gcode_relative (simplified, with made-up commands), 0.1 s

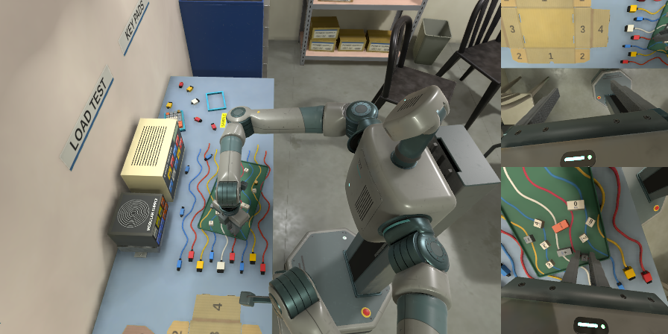R 542 -32 21, 0 0 -100, -69 73 0, 22. L 429 338 273, 0 0 -100, 0 -100 0, 128. Base. Camera 512 476 1119, -5 -58 -81, -100 10 -1

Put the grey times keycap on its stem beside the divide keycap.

T1 G91 G1 X0.0 Y0.0 Z0.0 A0.0 B0.0 C0.0 S13.0
